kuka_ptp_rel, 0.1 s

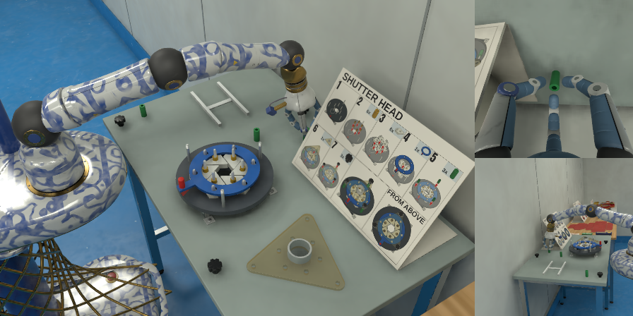R joints 8 68 28 43 -33 63 -55, 752 0 48, 21 -6 -98, 36 93 2, 31, tips 0 -23 147, 21 12 146, -20 12 147. Torso joints 534. Base. Camera 278 -1025 994, 18 70 -69, 96 -29 -4

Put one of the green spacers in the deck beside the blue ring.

PTP_REL {A1 -0.09, A2 0.23, A3 -0.09, A4 0.03, A5 -0.04, A6 -0.27, A7 0.11}
GRIP(20.9)
